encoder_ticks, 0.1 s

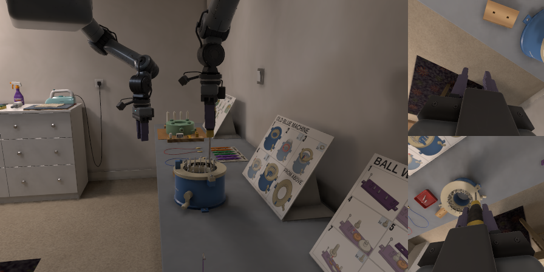R joints 91 27 -119 107 -62 -7 -156, 415 -134 294, 0 0 -100, -59 -80 0, 30. L joints 51 48 -93 111 -68 -35 146, 310 215 189, 0 0 -100, 0 -100 0, 36. Torso joints 743. Base. Camera -71 -932 473, 49 84 -23, 87 -50 1
3086,2357,689,3260,1346,1968,271,30,2633,2596,994,3315,1280,1655,3715,36,743,0,0,2048

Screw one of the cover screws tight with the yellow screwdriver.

3090,2367,671,3262,1362,1967,180,0,2633,2596,994,3315,1280,1655,3715,36,743,0,0,2048
